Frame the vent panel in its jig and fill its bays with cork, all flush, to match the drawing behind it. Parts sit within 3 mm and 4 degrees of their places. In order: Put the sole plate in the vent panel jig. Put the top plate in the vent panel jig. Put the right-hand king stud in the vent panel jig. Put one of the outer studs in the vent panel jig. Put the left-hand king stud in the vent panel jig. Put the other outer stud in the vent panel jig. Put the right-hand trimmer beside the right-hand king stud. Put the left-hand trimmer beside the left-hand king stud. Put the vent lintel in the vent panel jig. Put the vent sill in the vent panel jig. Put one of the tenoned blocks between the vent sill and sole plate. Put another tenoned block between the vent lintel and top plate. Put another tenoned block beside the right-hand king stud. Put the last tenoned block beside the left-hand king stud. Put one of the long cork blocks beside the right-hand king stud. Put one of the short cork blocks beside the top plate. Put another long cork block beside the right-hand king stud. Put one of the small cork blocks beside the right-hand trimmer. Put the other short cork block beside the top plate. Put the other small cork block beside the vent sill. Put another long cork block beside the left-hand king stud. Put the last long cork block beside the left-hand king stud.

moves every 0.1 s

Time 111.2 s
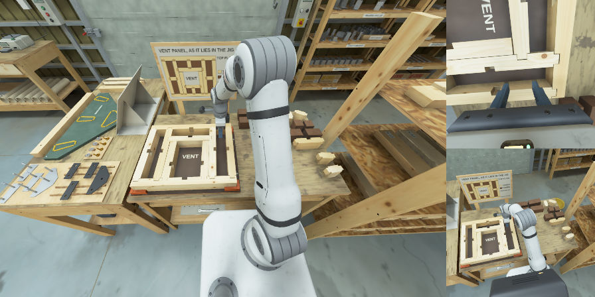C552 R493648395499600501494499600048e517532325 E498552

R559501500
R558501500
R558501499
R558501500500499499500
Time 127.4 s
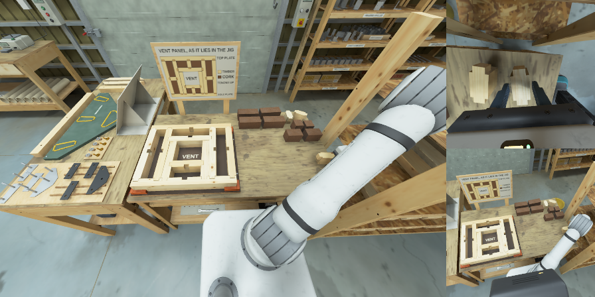C552 R639666349500600500520500402048e589540310 E498552

R500510500
hold
hold
R500500500500500500478
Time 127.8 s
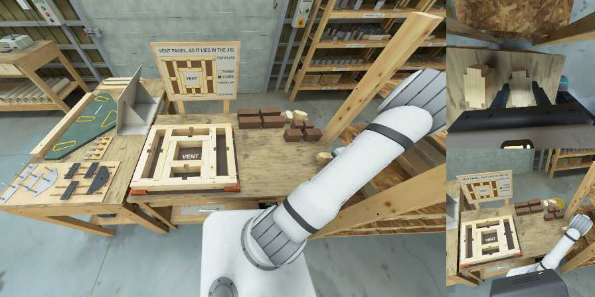C552 R639669349501600501520500402048e590541311 E498552

hold
hold
hold
hold
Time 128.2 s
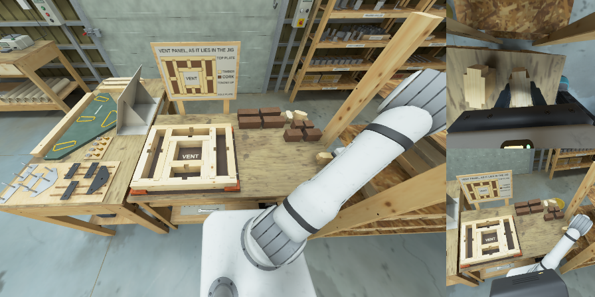C552 R639669349501600501520500402037e590541311 E498552

hold
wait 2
R500493500
R500483500
R500467500
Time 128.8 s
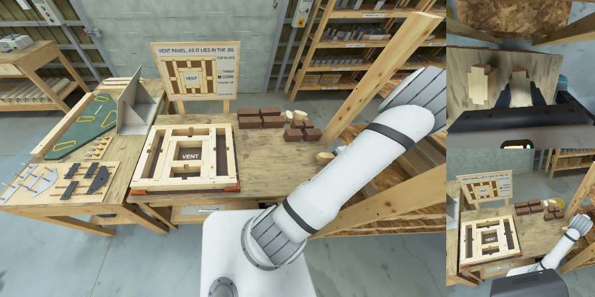C552 R639665349501600501520500402037e589539310 E498552

R499454500
R493448500500498500500
R484450501500496500500
R468463502500493500500
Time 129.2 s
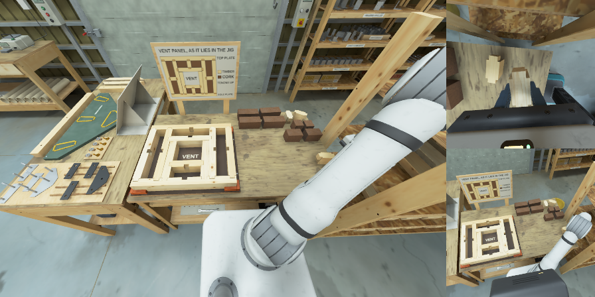C552 R636647349501600501523501403037e579530304 E498552

R453477503499490501500
R445490503499489501500
R443496504500488501500
R442500503500488501500
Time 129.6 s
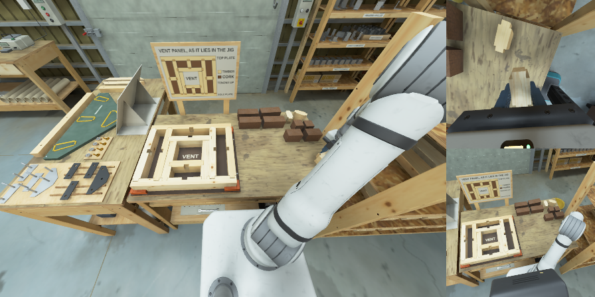C552 R613641350501600500539500408037e566523299 E498552

R442500503500487500500
R442500503500487500500
R442500504500487501500
R442500504500488501500
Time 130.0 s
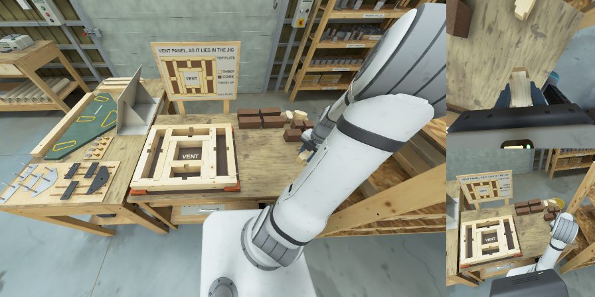C552 R592641351501600500553500415037e554518296 E498552

R442499504500488501500
R442499503500488501500
R442499503500488501500
R443500503500487501500
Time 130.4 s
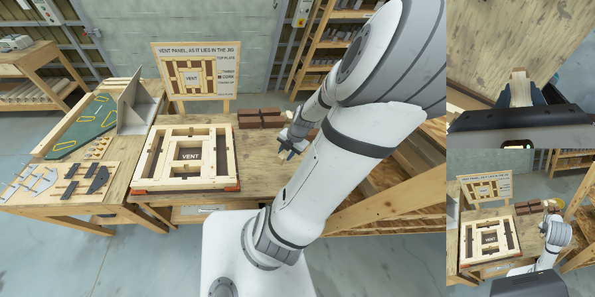C552 R566641352501600500568500427037e544516292 E498552

R442500502500487501500
R442500501500488501500
R442500501500488501500
R442500500500487501500
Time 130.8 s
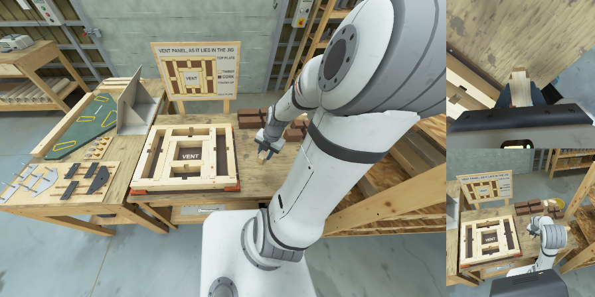C552 R542641352501600500580500440037e538515289 E498552

R442500500500487501500
R442499499500488501500
R442500498500488501500
R442500496500487501500
